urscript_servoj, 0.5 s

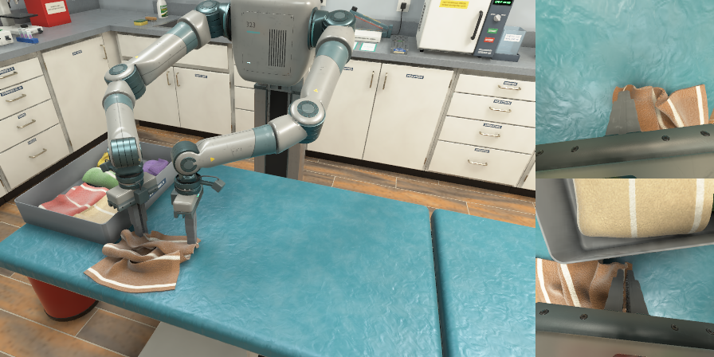R joints 71 20 -85 60 73 -78 -34, 745 -168 18, 3 0 -100, -96 27 -3, 6. L joints 67 3 -78 56 61 -82 -23, 726 -12 17, 9 0 -100, 96 25 8, 0. Torso joints 697. Base. Camera 1352 409 724, -79 -25 -56, -32 95 3
servoj([1.2319, 0.3492, -1.4773, 1.0436, 1.2788, -1.3661, -0.5876]) # right
rq_move(243) # right
servoj([1.1671, 0.0556, -1.3686, 0.9763, 1.0685, -1.4291, -0.4099]) # left
rq_move(255) # left
set_torso([0.697])
set_base([0.000, 0.000, 0.0000])

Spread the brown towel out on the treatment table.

servoj([1.2371, 0.4319, -1.5085, 1.2516, 1.2636, -1.3683, -0.5841]) # right
rq_move(252) # right
servoj([1.1546, 0.0920, -1.3695, 1.0578, 1.1104, -1.4845, -0.4663]) # left
rq_move(248) # left
set_torso([0.696])
set_base([0.000, 0.000, -0.0001])
